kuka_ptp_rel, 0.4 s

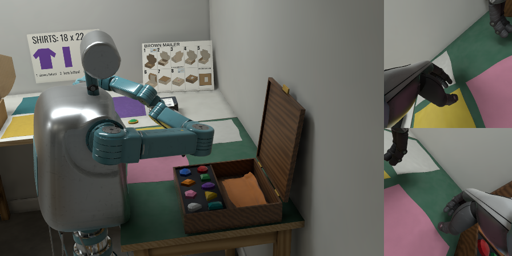R joints 87 -3 -92 102 41 -101 104, 436 88 68, 2 0 -100, 100 -5 2, 29, tips 15 25 124, 21 68 125, 4 69 125. L joints 78 75 -82 134 44 -66 65, 447 281 68, 1 0 -100, -100 5 -1, 29, tips 15 -25 124, 21 -69 125, 4 -69 125. Torso joints 268. Base. Camera -109 -1435 899, 32 86 -41, 93 -37 -5

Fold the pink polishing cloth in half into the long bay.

R: PTP_REL {A1 0.01, A2 -0.13, A3 -0.02, A4 -0.03, A5 0.00, A6 -0.10, A7 0.06}
R: GRIP(29.3)
L: PTP_REL {A1 -0.04, A2 0.19, A3 -0.01, A4 0.09, A5 -0.02, A6 0.14, A7 -0.01}
L: GRIP(29.0)
SET_base({forward -43.8, left 17.6, turn_left -3.99})
